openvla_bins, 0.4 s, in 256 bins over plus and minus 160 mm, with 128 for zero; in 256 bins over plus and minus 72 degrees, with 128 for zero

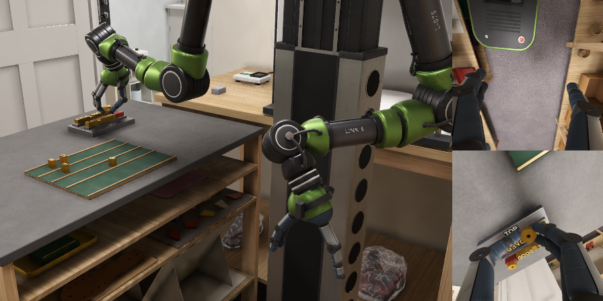R -384 -135 1600, -33 86 39, -81 -4 -59, 19, tips 0 -19 145, 12 16 146, -12 18 147. L 160 210 985, -1 93 36, 73 25 -63, 126, tips 0 75 145, 12 -74 147, -12 -74 147. Base. Camera 533, 0 -93 -36

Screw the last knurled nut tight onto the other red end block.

134 110 177 141 60 83 8 128 128 128 128 128 128 128 128 128 128 128 128 128 128 128 255 128 128 128 128 128 128 128 128 128 128 128 128
